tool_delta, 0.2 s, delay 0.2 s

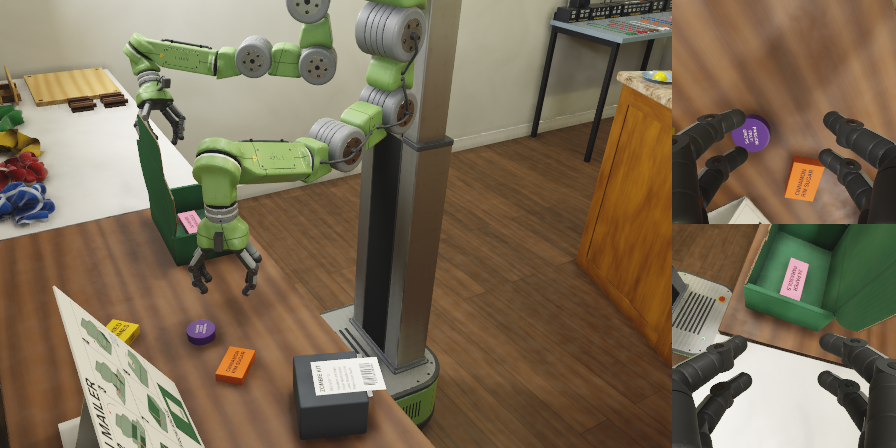R -437 635 1537, 30 77 -57, -71 -22 -67, 59, tips 18 -38 147, 18 38 147, -18 38 146, -18 -37 147. L -190 699 976, 0 100 1, 100 0 -4, 64, tips 18 40 147, 18 -40 147, -18 -40 147, -18 40 146. Base. Camera 800, 2 50 87, 100 -3 0

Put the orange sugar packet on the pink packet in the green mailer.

R500500500500500500501t500500500i500500500m500500500r500500500 L409527511500499514501t500500500i500500500m500500500r500500500 B500500500
